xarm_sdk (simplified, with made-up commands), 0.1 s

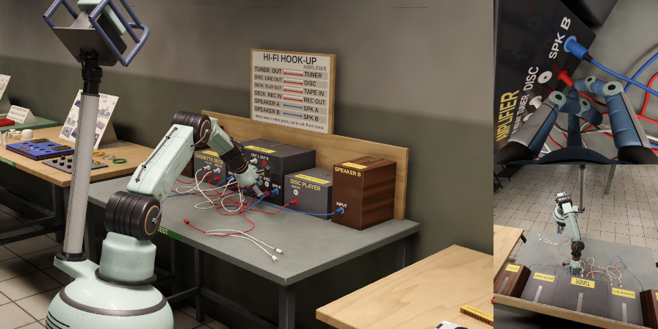R 704 280 40, 62 -1 -78, -78 1 -62, 17, tips 0 28 99, 9 1 141, -13 2 142. Base. Camera -931 -1426 745, 66 72 -24, 74 -68 0
arm.set_servo_cartesian([704.2, 280.2, 39.6, -141.3, -0.1, -90.8])
arm.set_gripper_position(103)
arm.move_thumb(0.0, 28.1, 99.2)
arm.move_index(8.6, 1.3, 141.0)
arm.move_middle(-12.8, 2.2, 141.5)
base.move(0.0, 0.0, 0.0)

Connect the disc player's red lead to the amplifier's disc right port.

arm.set_servo_cartesian([703.7, 280.6, 39.5, -141.3, -0.2, -90.7])
arm.set_gripper_position(158)
arm.move_thumb(0.0, 28.1, 100.3)
arm.move_index(15.6, 5.3, 140.0)
arm.move_middle(-20.8, 7.2, 141.5)
base.move(-0.1, 0.0, 0.0)
